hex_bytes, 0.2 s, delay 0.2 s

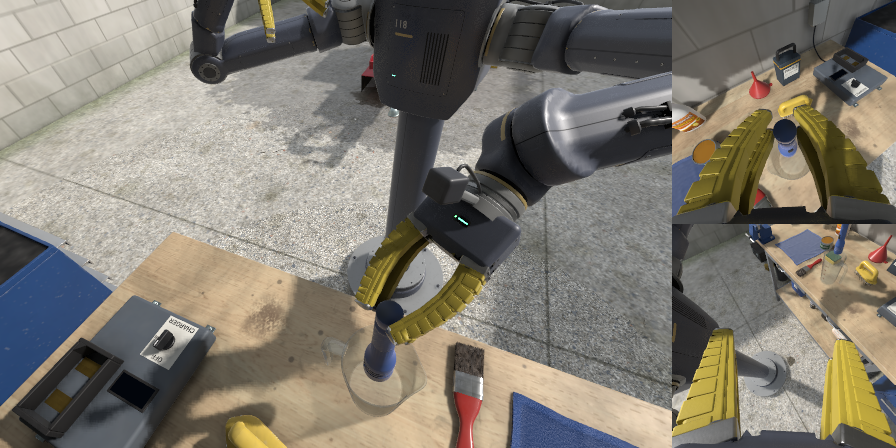R -89 205 764, 49 63 -60, -84 18 -50, 110. L 35 313 135, -67 53 -52, -61 0 79, 26. Camera 636, -4 75 66, 100 5 0

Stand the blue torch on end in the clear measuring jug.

800800800800800800002742811858800800800FFF
